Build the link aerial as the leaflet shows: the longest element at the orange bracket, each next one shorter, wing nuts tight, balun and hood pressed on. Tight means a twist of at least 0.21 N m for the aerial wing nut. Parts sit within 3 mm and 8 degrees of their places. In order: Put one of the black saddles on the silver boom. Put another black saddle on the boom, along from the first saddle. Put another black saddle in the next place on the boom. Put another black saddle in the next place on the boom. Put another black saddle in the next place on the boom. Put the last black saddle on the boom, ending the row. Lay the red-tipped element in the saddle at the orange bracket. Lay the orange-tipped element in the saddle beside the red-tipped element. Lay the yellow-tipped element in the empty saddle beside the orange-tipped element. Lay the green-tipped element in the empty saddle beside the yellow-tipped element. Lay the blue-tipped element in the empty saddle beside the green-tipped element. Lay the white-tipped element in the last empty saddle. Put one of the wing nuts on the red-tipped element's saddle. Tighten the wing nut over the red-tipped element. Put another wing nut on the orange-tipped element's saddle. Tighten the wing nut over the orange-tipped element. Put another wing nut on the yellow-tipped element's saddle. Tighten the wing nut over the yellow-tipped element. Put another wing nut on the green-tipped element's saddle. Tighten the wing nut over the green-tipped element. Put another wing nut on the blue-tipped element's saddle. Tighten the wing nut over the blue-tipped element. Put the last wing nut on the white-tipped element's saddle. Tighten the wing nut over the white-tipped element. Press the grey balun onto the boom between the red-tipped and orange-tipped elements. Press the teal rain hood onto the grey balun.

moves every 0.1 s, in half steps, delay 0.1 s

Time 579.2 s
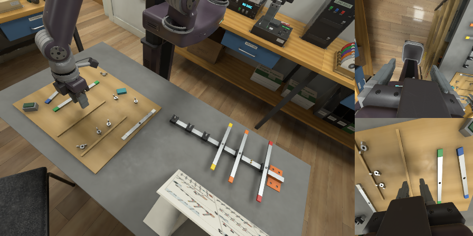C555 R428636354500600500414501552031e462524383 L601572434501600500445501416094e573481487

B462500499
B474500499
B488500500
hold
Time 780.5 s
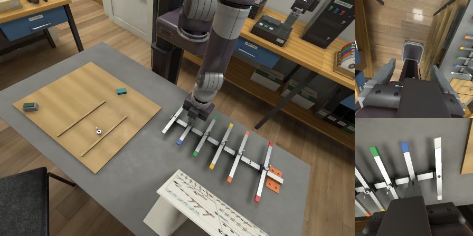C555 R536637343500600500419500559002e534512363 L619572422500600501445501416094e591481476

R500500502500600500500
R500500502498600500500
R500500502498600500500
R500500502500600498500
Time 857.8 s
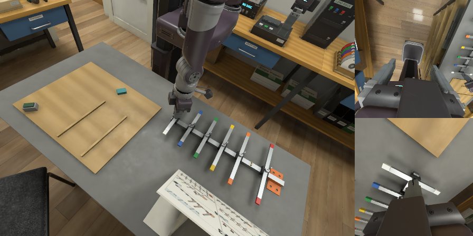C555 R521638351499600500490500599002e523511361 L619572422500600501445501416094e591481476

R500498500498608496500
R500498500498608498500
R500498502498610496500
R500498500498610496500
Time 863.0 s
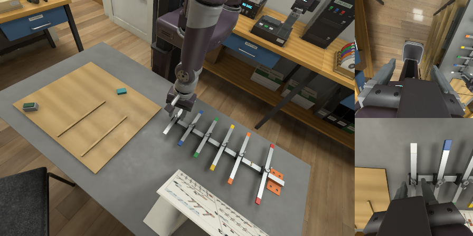C555 R521638351500600500595500469038e522511360 L619572422500600501445501416094e591481476

R502496502498454502500
R502498502500414502500
R500500502500396502500
R500500502500394500500
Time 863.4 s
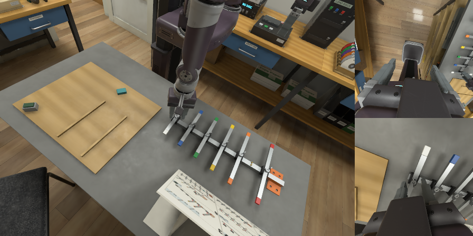C555 R521638351500600500599500513038e523511361 L619572422500600501445501416094e591481476

R500498502500394500500
R500498504500394502500
R500498504498394502500
R500498504498394502500
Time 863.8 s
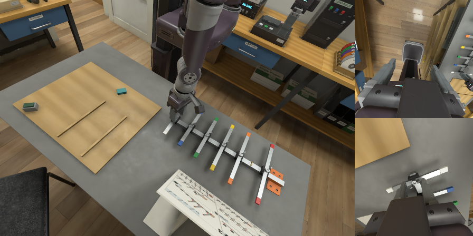C555 R521638351500600500558500581038e523511360 L619572422500600501445501416094e591481476

R500498504500394502500
R500498504500394502500
R500498502500396500500
R500498502500394500500
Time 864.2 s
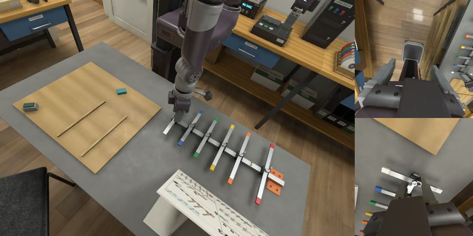C555 R521638351500600499491501600038e523511361 L619572422500600501445501416094e591481476

R500498504500394502500
R500498504500394502500
R500500504500394502500
R500500504500394502500
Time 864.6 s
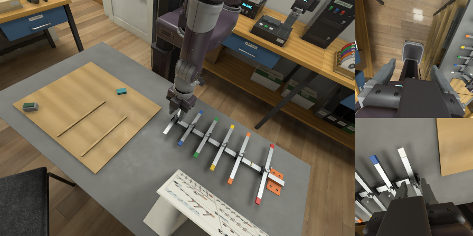C555 R521638351500600500415500553038e522511361 L619572422500600501445501416094e591481476

R500498502500394502500
R500498502500394502500
R498500504500396502500
R498500504500394500500
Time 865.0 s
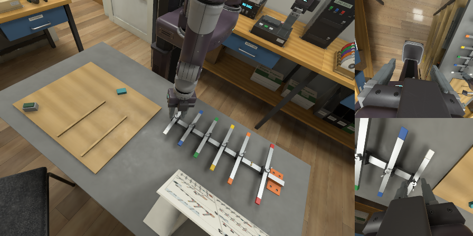C555 R521638351500600500403500474038e523511361 L619572422500600501445501416094e591481476

R500498502500394500500
R500498502500396502500
R500498502500394502500
R500496502500394502500
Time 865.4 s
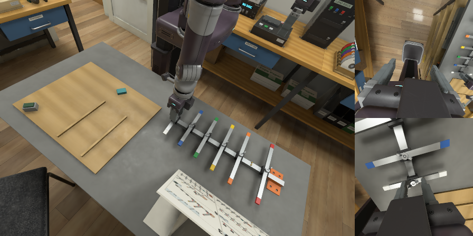C555 R521638351500600500453500412038e522511360 L619572422500600501445501416094e591481476

R498496500500396502500
R498498500500396502500
R500498502500394500500
R500498502500400500500
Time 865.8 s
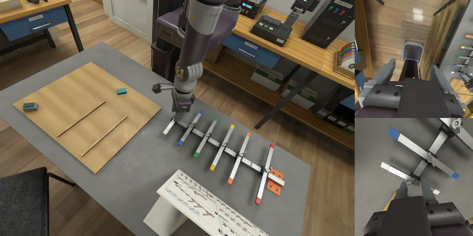C555 R521638351500600500532500405038e523511361 L619572422500600501445501416094e591481476

R500498502500438500500
R500498502
hold
R500498502498502500462
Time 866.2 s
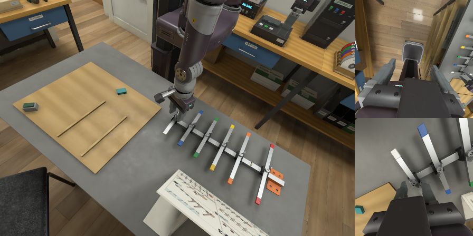C555 R521638351501600500565500424038e522511360 L619572422500600501445501416094e591481476

hold
hold
hold
hold
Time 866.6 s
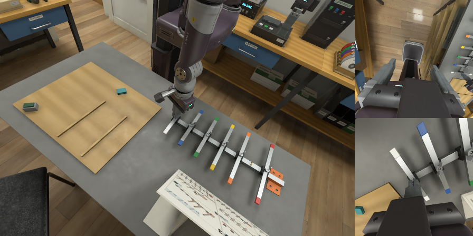C555 R521638351501600500564499423002e522511361 L619572422500600501445501416094e591481476

hold
R500500502500524500500
R500506502500568500500
R502510502500600500500
R502512500500610498500
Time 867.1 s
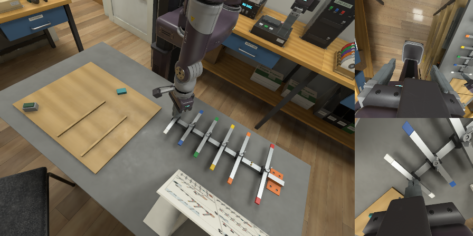C555 R521638352500600500535500406002e522511361 L619572422500600500445500416094e591481476

R502512498500612498500
R504510498500610498500
R504510496498612498500
R502512494498612498500
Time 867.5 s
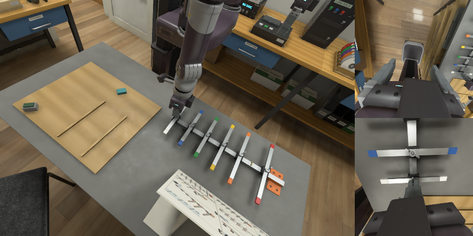C555 R521638352499600500454500411002e523511361 L619572423500600500445500416094e591481476

R503512492498610498500
R500510494498612498500
R500510494498612498500
R500512498498610500500
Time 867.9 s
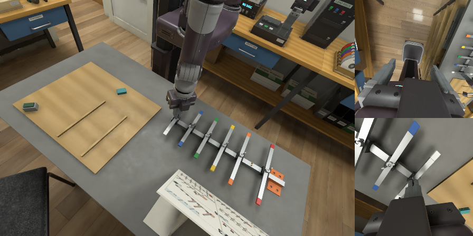C555 R521638352500600501403500475002e523512362 L619572422500600500445500416094e591481476

R498512498498600500500
R496510498498580500500
R494510498498564500500
R494508498500560500500
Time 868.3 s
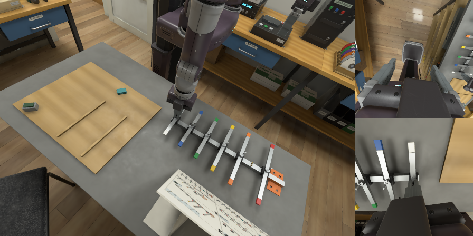C555 R522638352500600500409500541002e523511361 L620573422500600500445500416094e591481476

R494510498500560500500
R494510500500560500500
R496510500500562500500
R496510502500562500500
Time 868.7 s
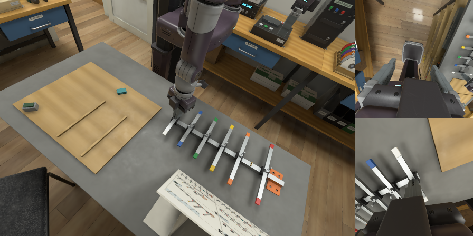C555 R522638352500600500435500576002e523511361 L620572422500600500445500416094e591481476

R496510502500548500500
R494510501502524500500
R494510503502510500500
hold
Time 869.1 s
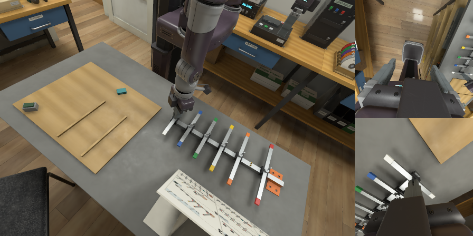C555 R521638351500600500456500590002e523511361 L620572422500600500445500416094e591481476

hold
R496506504500502500500
R496502504500500500527
R496500504
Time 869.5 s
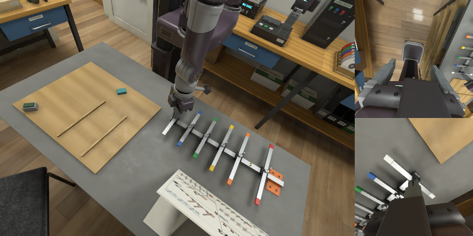C555 R521638351500600499456500590002e523511361 L619572422500600501445501416094e591481476

hold
hold
hold
hold
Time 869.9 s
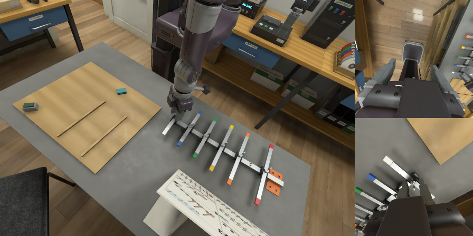C555 R521638352500600500457500590029e522511361 L619572422500600501445501416094e591481476

hold
hold
hold
R498488502500500502512
R494472501
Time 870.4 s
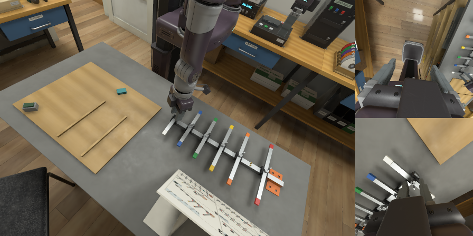C555 R521638352500600500457500590029e522511361 L619572422500600501445501416094e591481476

R472468502
R434476501500502500500
R422486502
R438496503500502500500
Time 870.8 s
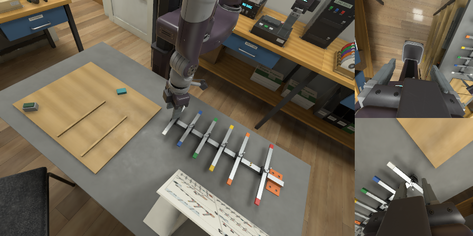C555 R514633351499600500457500590041e516506360 L619572422500600501445500416094e591481476

R458500503
R466500503
R468498503500502502500
R464498503
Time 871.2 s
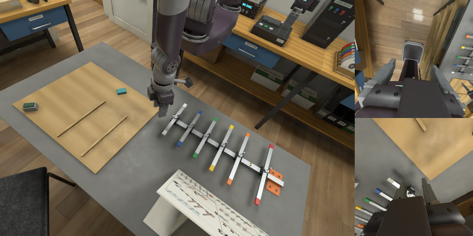C555 R503632351500600499458501591041e507505361 L619572422500600501445501416094e591481476

R454500502502502502500
R426498500e454508516 Le500500500
R400498498502504502500e445512532
R381496506
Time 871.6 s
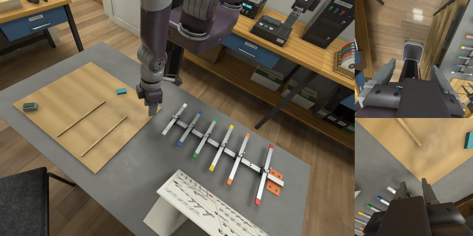C555 R493632350501600499459501591041e499506362 L619572422500600500445500416094e591480475

R385492503500504502500
R390496499500504502500
R390496497500504502500
R392498497500504502500
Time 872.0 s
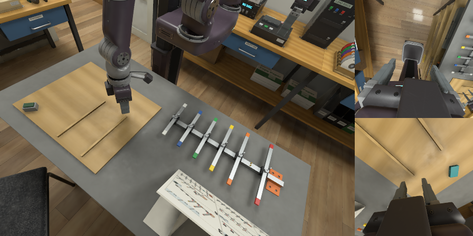C555 R468632350500600500462500592041e486509370 L619572422500600500445500416094e590482476

R390498499500504502500
R390496499
R392496497498502504500
R390496497495504510500
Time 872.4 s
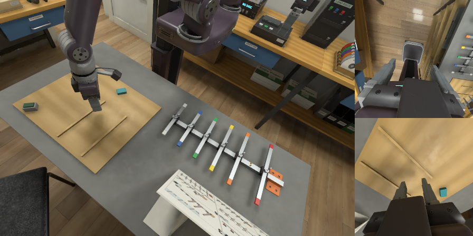C555 R443632350500600500464500593041e475517374 L619572422500600500445501416094e591482476

R388496497495504518500
R386496495494504522500
R388494493492504521500
R388494495492504519500
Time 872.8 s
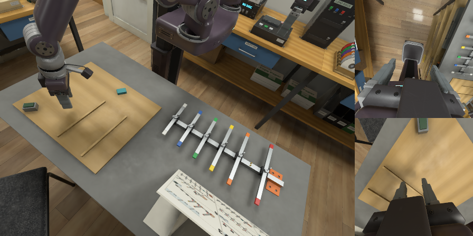C555 R419632349491600497467500594041e467526377 L619572422500600500445501416094e590482476

R390498495492502519500
R398504494492502521500
R416510495492502521500
R442516495492502521500
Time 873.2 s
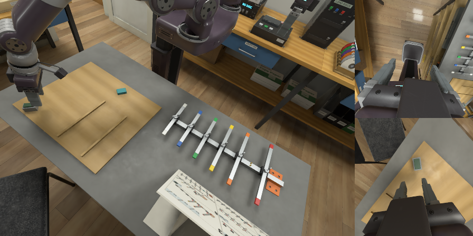C555 R397632349479598493469500595041e460539380 L619572422500600500445501416094e590482476

R468520495494500520500
R488514497
R500504498498500506500
hold
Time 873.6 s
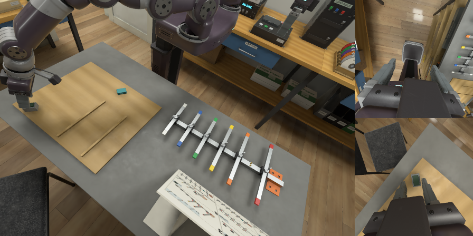C555 R386636348467594490470499595041e459546380 L619572422500600500445501416094e590482476

hold
hold
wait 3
R502496498
hold
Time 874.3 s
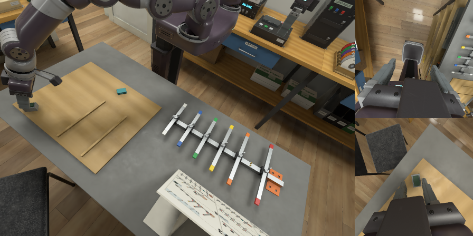C555 R386637348465593489470500595041e459545380 L619572422500600500445501416094e590482476

hold
R501504510500498500500
R501510516500496500500
R499512510
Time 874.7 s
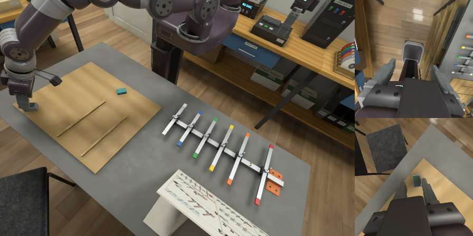C555 R386637348465593489470500595041e458545381 L619572422500600501445501416094e590482476

R498512502
R494520498
R492528497
R494520498
